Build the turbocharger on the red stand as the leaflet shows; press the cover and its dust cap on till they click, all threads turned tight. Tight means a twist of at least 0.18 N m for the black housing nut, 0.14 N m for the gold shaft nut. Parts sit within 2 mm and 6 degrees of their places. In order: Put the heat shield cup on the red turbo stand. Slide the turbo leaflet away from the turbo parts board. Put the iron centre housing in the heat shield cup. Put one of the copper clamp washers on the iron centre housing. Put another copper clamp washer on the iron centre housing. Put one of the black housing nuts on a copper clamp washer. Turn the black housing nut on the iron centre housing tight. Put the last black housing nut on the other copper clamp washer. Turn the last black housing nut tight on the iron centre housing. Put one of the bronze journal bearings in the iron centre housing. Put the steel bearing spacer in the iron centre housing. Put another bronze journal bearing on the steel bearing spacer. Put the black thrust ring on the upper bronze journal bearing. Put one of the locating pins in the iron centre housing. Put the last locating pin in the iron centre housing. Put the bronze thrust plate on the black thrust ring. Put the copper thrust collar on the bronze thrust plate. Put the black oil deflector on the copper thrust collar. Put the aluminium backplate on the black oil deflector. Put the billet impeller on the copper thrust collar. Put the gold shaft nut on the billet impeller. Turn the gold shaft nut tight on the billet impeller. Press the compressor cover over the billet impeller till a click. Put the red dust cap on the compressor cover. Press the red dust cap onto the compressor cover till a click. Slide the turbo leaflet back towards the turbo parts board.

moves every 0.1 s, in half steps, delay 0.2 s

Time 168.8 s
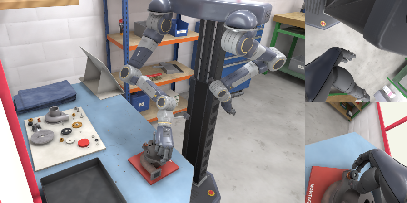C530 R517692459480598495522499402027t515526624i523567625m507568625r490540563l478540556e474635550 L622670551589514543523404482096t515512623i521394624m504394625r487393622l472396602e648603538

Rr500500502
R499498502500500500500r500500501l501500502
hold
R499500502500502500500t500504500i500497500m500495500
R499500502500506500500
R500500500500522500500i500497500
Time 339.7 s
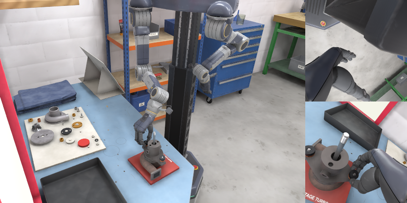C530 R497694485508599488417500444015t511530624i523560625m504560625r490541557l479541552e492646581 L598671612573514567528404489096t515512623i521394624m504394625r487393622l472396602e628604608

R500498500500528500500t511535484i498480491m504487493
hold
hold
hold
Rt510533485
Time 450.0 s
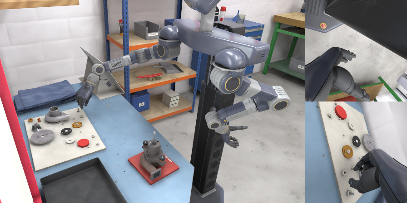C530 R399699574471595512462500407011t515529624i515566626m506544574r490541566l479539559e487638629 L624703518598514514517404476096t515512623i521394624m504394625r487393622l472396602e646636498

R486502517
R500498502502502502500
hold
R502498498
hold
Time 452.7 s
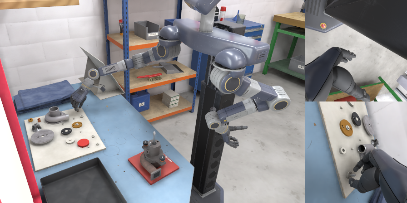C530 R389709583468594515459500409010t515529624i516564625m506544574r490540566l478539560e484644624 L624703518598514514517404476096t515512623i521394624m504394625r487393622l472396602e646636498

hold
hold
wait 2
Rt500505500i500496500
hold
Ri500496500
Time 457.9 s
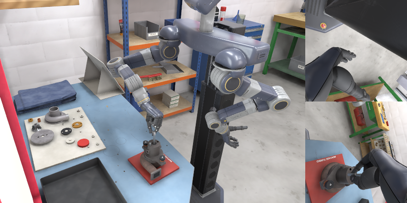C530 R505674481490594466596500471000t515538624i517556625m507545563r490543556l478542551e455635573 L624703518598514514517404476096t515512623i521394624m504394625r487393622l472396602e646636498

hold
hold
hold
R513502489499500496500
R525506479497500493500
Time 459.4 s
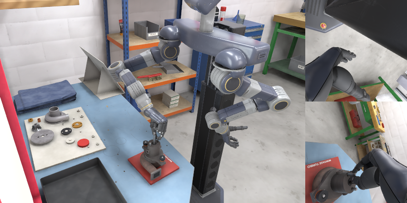C530 R511679476495593464596494471000t515538624i517556625m507545563r490543556l478542551e457639569 L624703518598514514517404476096t515512623i521394624m504394625r487393622l472396602e646636498

hold
R502502500
R502500500
hold
Rt501508497i501492497
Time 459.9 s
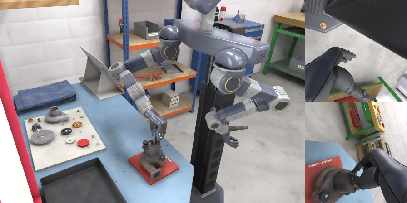C530 R511681476495593464596494471000t515538624i517556625m507545563r490543556l478542551e458640569 L624703518598514514517404476096t515512623i521394624m504394625r487393622l472396602e646636498

Rt500503499i500497499
Rt500499500i500501500
Rt500498500i500502500
Rt500497500i500503500
Rt500496500i499504500
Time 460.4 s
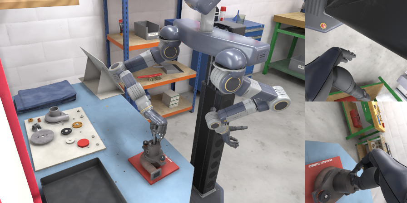C530 R511681476495593464596494471000t515537624i516557625m507545563r490543556l478542551e458640569 L624703518598514514517404476096t515512623i521394624m504394625r487393622l472396602e646636498

Rt500493500i499507500m500498503r500498503l500499501
Rm500499503r500499503l501498505
Rm500499507r500498507l500499504
Rt500498500m500501505r500499507l500499503
R500496500m500500504r500500506l500500502
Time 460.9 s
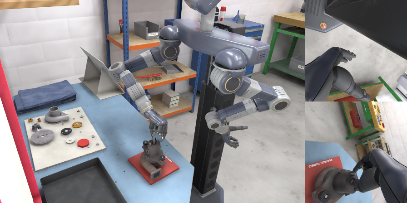C530 R511681476495593464596494471009t515530624i515565625m507544566r490542559l478540554e458640569 L624703518598514514517404476096t515512623i521394624m504394625r487393622l472396602e646636498

R500478500m500500502r500500505
R500456500m500500502r500500505l501500502
R500434500m500500502r500499504e484462488
R497420503m500500502r500499500l500500502e482454490
R478424516m499500502r500500498e484460509
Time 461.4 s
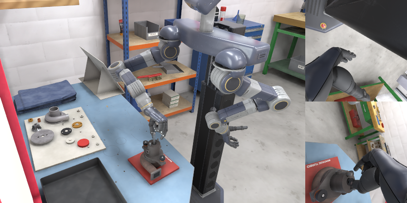C530 R511674476495593464596494471011t515529624i515566625m507544571r490541568l478540557e455636568 L624703518598513514517404476096t515512623i521394624m504394625r487393622l472396602e646636498

R461438526m499500502r500500498l500500501
R459456528r500500498
R466474523m500500501r500500499l501499501
R481488512
hold
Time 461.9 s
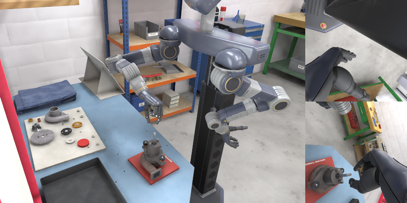C530 R503657481495593463596493471011t515529624i515566625m506543574r490540566l478540559e453629574 L624703518598514514517404476096t515512623i521394624m504394625r487393622l472396602e646636498

hold
hold
hold
Rt500495501i499506501
Rt500483502i499519502
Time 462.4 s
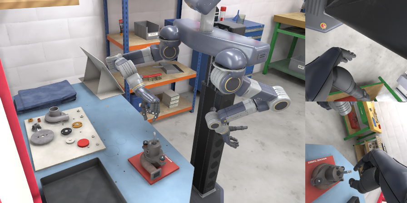C530 R501657482495593464596494471011t515529624i515566625m506543574r490540566l479539560e453629574 L624703518598514514517404476096t515512623i521394624m504394625r487393622l472396602e646636498

Rt500470501i499530501
Rt500466498i500530498
Rt500475497i501522496
hold
hold
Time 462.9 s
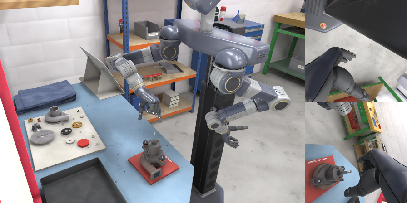C530 R501657482495593464596494471064t515493624i515600625m506543574r490540566l479539560e453629574 L624703518598514514517404476096t515512623i521394624m504394625r487393622l472396602e646636498

hold
R478510516501514494500t501503501i500496501
R456520531501528486500t501511502i500488502
R448522538502534484500t500511501e523530581
R448522538501534486500t500512499i500487495e526524576
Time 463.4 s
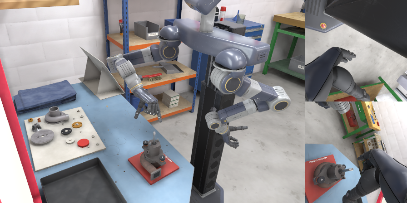C530 R496659485496594465592489461065t515492624i515600625m506543574r490540566l479539560e455633582 L624703518598514514517404476096t515512623i521394624m504394625r487393622l472396602e646636498

R447524533501532486500t500509495i500491494e531528571
R447524533501532486500t500506496i500495495e535528563
R449524534501532486500t500504497i500499500e538526560
R449522534501534486500t500506502i500494501m500500499r500500499l500500499e539524554
R447522535503534486500t501500500i500500499m501500500r500501500l500500499e538520550
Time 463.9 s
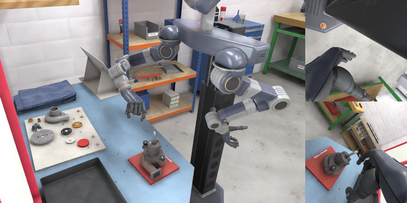C530 R481666495499594466572477435044t516507621i515587620m506543574r490540566l479539560e464640601 L624703518598514514517404476096t515512623i521394624m504394625r487393622l472396602e645636498

R447524535501532486500t498500497m500500501r500501500l500501500e539518544
R449524534502532484500t497498496m500500501r500500501l500500501
R449524534502532484500t499499498
R447524533501532486500
R449522534503532486500
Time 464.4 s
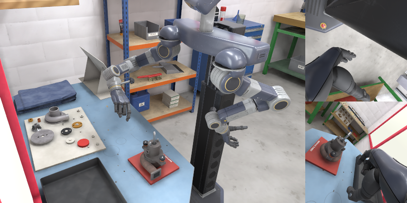C530 R467672504503594467544469416042t514508618i515586619m506543575r490540567l479539560e475646613 L624703518598514514517404476096t515512623i521394624m504394625r487393622l472396602e646636498

R449522534503534486500r500500499e529506525
R447522533501534486500e528506523
R447524533501532486500e527508516
R449524534501532486500e524508514
R449522534503532486500
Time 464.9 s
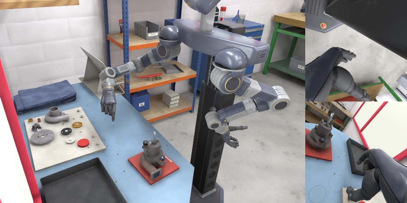C530 R452679514506594467511467406043t515507619i515587619m506543575r490540566l479539560e484649619 L624703518598514514517404476096t515512623i521394624m504394625r487393622l472396602e646636498

R447522533503532486500
R447522533501534486500
R449524534501534486500
R447524535501532486500e509498506
R447522533501532486500
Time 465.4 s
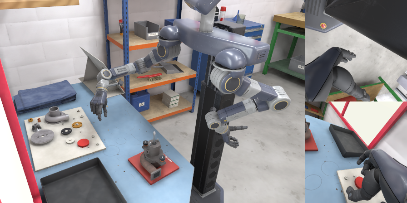C530 R437686523509594466476469408043t515507619i515587619m506543575r490540566l479539560e489651621 L624703518598514514517404476096t515512623i521394624m504394625r487393622l472396602e646636498

R449522534501534486500
R449524534501534486500
R447524535503532486500
R447522533503532486500e489492502
R449522534501532486500e489490502
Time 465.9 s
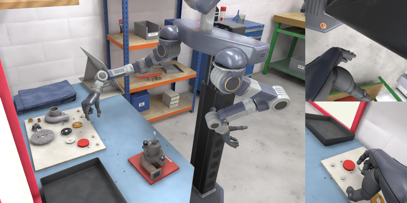C530 R422693533511593464444476420043t515507619i515587619m506543575r490540566l479539560e489651621 L624703518598514514517404476096t515512623i521394624m504394625r487393622l472396602e645636498

R449522534501532486500
R449522534501534486500
R449524534503534486500
R449524534503532486500
R447522533501532486500e477486493
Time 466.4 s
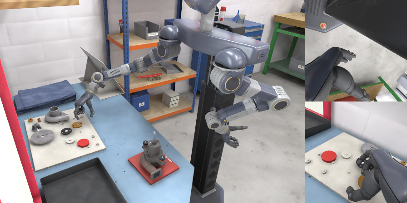C530 R408699543513591461419487442043t515507619i515587619m506543575r490540566l479539560e486649620 L624703518598514514517404476096t515512623i521394624m504394625r487393622l472396602e645636498

R449522534501534486500e475484492
R454520531503530488500e476488490
R473510519502518492500
R492502506
hold
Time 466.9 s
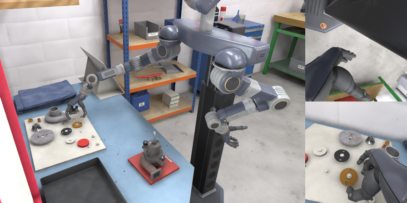C530 R395705551514590459406498466043t515507619i515587619m506543575r490540566l479539560e480646618 L624703518598514514517404476096t515512623i521394624m504394625r487393622l472396602e646636498

hold
hold
R502498498
R503498497
R503496497
hold
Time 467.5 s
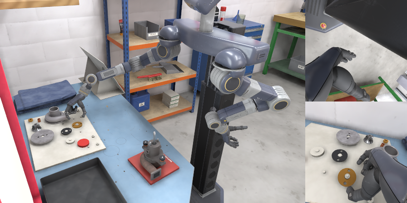C530 R395705551513590459406498466043t515507619i515587619m506543575r490540566l479539560e480646618 L624703518598513514517404476096t515512623i521394624m504394625r487393622l472396602e646636498

hold
hold
R504516493t500502500i500498500
R505532485t500507500i500493500m500500498r500500499l500500498
R505534485t500502500i500498500m500500499r499500500l500500499
R503526488t500506500i500494500m500500498r500500499l501500499
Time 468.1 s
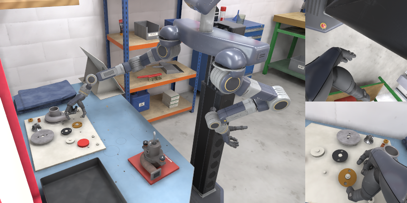C530 R396707549514590459406498466041t515508619i515586619m506543575r490540566l479539560e480648616 L624703518598514514517404476096t515512623i521394624m504394625r487393622l472396602e646636498

R503520488t501509499i501491499m500500497r500500497l501500497
R504516493t501512498i501488498
R503510495m500500497r500500497
R503512495t500505499i500496499m500500497r500500497l501501498
Rm500500497l501501498
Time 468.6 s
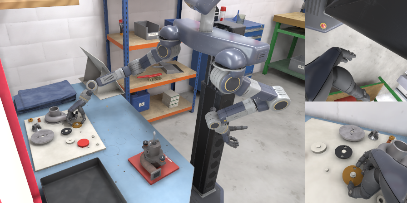C530 R396713547513590458406498466028t516517618i516576619m506543571r490540563l479539556e480651614 L624703518598514514517404476096t515512623i521394624m504394625r487393622l472396602e646636498

Rm500500497r500500497l500501498
Rt499504499m500500497r500501497l500500498
Rt498504499m500500497l500500498
Rt500503500
R503508495t499501500i500499500m500500501r500500501l500500501
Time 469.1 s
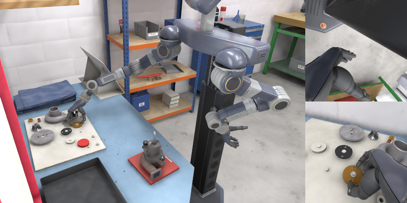C530 R396713547513590459406498466028t517518618i516577618m506544566r490540559l479540553e480651613 L624703518598514514517404476096t515512623i521394624m504394625r487393622l472396602e646636498

R503504495t500499501i500501501m500500502
R503500495t500500502i500501503r500499501
R503496495e499492506
R503494497t500499501
R502494498t500498501i500502501m500500501r500500501
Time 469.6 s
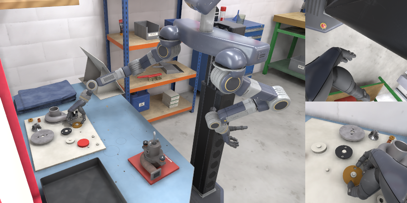C530 R396713546514590459406498466029t517517620i516578620m506544567r490540559l478540554e479650614 L624703518598514514517404476096t515512623i521394624m504394625r487393622l472396602e646636498

R502494500
Rt497495500i500504500m500500503r500500502l500500502
R500496500t497494500i500505500m500500505r500500502l500499504
Rt499493500i499506500m500500505r500500502
Rt499494501m500500504r500500502l501499503
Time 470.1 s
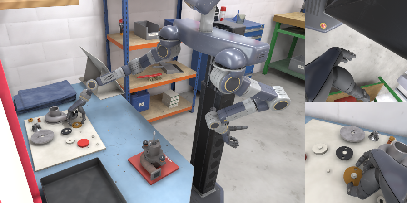C530 R396712546513590459406498466034t516514621i516582622m506543569r490540561l478540555e479649615 L624703518598513514517404476096t515512623i521394624m504394625r487393622l472396602e646636498

Rt502496500i500503500r500500502
Rr500500502l500500502
R502502500500500502500t499499500r500500502
R502506498t498499500
R502508498r500500502
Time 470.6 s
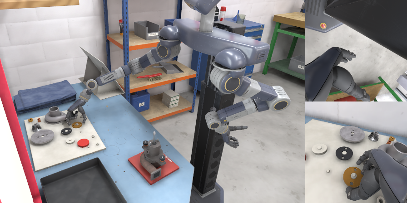C530 R396712546513590459406498466044t516507621i515587622m506543574r490540564l479539559e479649615 L624703518598513514517404476096t515512623i521394624m504394625r487393622l472396602e646636498

R502506498
R504506499
R504506499t498500500
hold
R502506498
Rt497499500
hold
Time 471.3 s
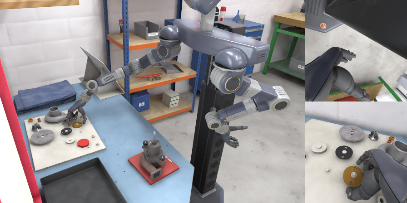C530 R396713547513590458406498466044t515506621i515587622m506543574r490540566l478539560e480650614 L624703518598514514517404476096t515512623i521394624m504394625r487393622l472396602e646636498

Rt498502498i500497494
Rt500505492i500496493
Rt500505492i500496493
Rt500505492i500496492
Rt501505493i501496493
Rt501505494i501496494
Rt501504496i501495498
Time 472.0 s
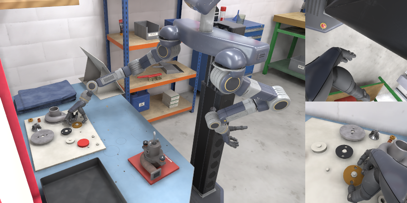C530 R396714546513590459406498466035t515512611i515580611m506543574r490540566l478539560e480650614 L624703518598513514517404476096t515512623i521394624m504394625r487393622l472396602e646636498

Rt500505498i500495499
Rt500505499i500495500
Rt500505500i500495500
Ri501495500
Rt501502500i501495500
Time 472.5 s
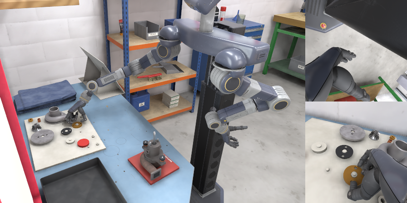C530 R396714546513590458406498466023t516520606i516573607m506543574r490540566l478539560e480650614 L624703518598513514517404476096t515512623i521394624m504394625r487393622l472396602e646636498

Rt501502500i501495500
Ri500495500
Rt500503500i500495500
Rt500504500i500495500
Rt500504500i500495500
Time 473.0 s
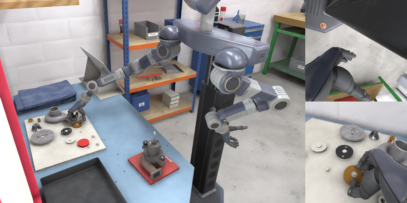C530 R396714546513590458406498466016t517524606i517565608m506543574r490540566l478539560e480650614 L624703518598513514517404476096t515512623i521394624m504394625r487393622l472396602e646636498

Rt501504500i501495500
Rt501504500i501495500
Rt501504500i501495500
Rt500504500i500495500
Rt500504500i500495500
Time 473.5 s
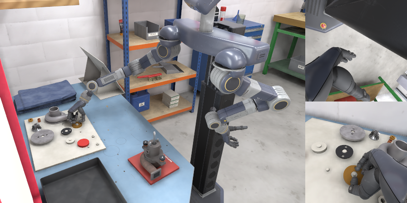C530 R396714546513590458406498466006t518530607i519558608m506543574r490540566l478539560e480650614 L624703518598513514517404476096t515512623i521394624m504394625r487393622l472396602e646636498

Rt500504500i501495500
Rt500504500
Rt500504500i500498500
Rt500504500
Rt500504500
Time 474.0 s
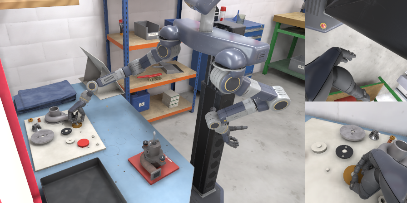C530 R396714546513590458406498466000t518536607i520551608m506543574r490540566l478539560e480650614 L624703518598513514517404476096t515512623i521394624m504394625r487393622l472396602e646636498

R502500498t500505500
R502502498t500505499
R502504498t500502498i501497498r500501499l501500499
Rt500504497i501494497m500500497r500500497l501500497
R500504498t500505496i501494496
